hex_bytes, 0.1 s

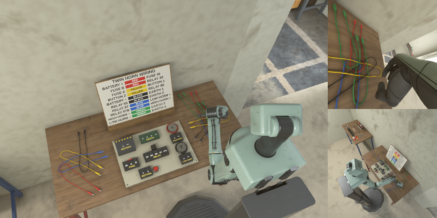R 414 1484 914, 30 94 -13, 38 1 93, 10, tips 22 36 129, 24 77 131, 8 53 89, -14 48 80. Base. Camera 1574, 2 83 56, 100 -3 0

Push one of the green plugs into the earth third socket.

7EA8698D08567878C1EA2800800800800800800800800800800800800800800800
